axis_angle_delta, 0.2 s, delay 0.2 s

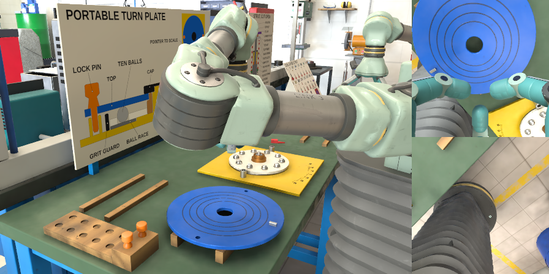R 342 -313 169, 0 0 -100, -83 -56 0, 142, tips 0 -109 127, 96 55 128, -96 55 129. L 339 324 169, 0 -1 -100, 96 28 -1, 24, tips 0 20 132, 17 -10 132, -17 -10 133. Base. Camera -143 835 424, 70 -64 -31, -67 -74 1

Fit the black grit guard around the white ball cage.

right position: 0.0 -0.1 0.0; rotation: 0.99 -0.12 0.07 0.1; thumb: 0.0 0.0 0.0; index: -0.1 0.0 0.0; middle: 0.0 0.0 0.0
left position: 0.0 -0.1 0.0; rotation: 1.00 -0.06 -0.04 0.1; gripper: 2.3; thumb: 0.0 0.0 0.0; index: 0.0 0.0 0.0; middle: 0.0 0.0 0.0
base: 2.1 -4.6 13.4
